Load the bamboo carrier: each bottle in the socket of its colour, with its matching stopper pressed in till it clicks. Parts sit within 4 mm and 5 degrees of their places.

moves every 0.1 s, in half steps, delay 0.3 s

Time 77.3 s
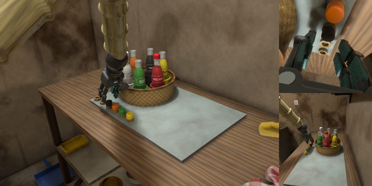C527 R457622494471586541419500442048e480482391

R491528509
R491526509
R495516507
R497508504
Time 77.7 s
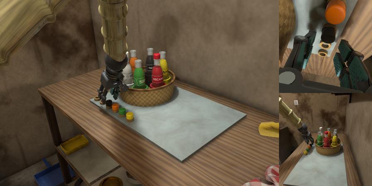C527 R456625495471587541419500442048e480483393

Re490496507
hold
hold
R500500500499500498460
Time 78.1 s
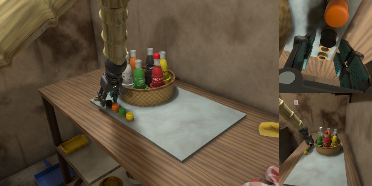C527 R455629496471586541419500442048e480486396

R500500500499500498460
R498500501500500500460
R500498500500500500470
hold
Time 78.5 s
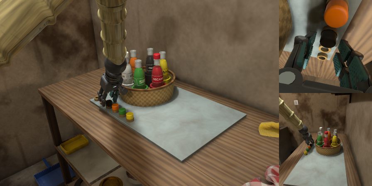C527 R455629496471587540419500441040e479485397

R500500500
hold
hold
hold
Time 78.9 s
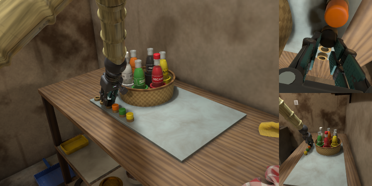C527 R455629496471587540419500441028e478485397

R500476500
R498448501
R497420499
R500404500
R515396503
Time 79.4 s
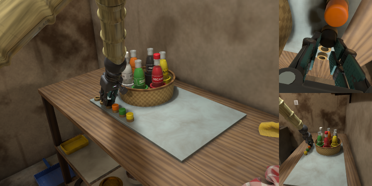C527 R455627497471587540419500442028e478484396

R533396507
R548400513
R555404518
R560410522
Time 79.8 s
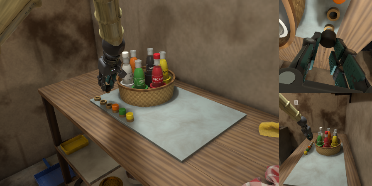C527 R456607497472587541419501442028e472471389

R564416529
R570428542
R577446554
R577466568
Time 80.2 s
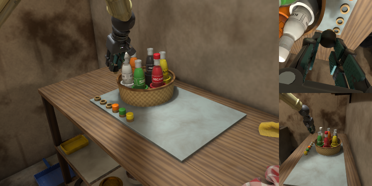C527 R468586500471587540419500442028e471464381

R575480580
R568494588e507566569
R562502594e503576578
R555508598e501588581
